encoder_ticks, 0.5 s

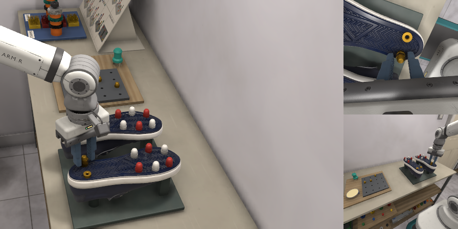R joints 15 -7 119 0 68 52, 395 -91 938, 1 0 -100, -92 -39 0, 26. Torso joints 294. Base. Camera 281 -868 1663, 30 74 -60, 95 -31 10
2222,1968,3404,2048,2816,2636,26,294,0,0,2048

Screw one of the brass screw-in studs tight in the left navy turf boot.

2220,1968,3404,2045,2817,1912,26,294,0,0,2048
